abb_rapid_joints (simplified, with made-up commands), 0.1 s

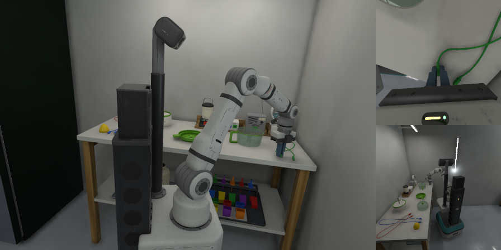R joints -27 23 96 0 61 104, 537 238 17, 1 0 -100, 98 21 1, 8. Torso joints 237. Base. Camera -70 -689 452, 13 95 -30, 99 -12 6
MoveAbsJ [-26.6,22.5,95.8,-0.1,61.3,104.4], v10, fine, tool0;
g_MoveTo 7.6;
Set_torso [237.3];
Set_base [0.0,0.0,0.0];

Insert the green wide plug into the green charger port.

MoveAbsJ [-26.2,22.3,95.9,0.3,61.5,117.8], v20, fine, tool0;
g_MoveTo 6.0;
Set_base [0.2,0.0,0.0];
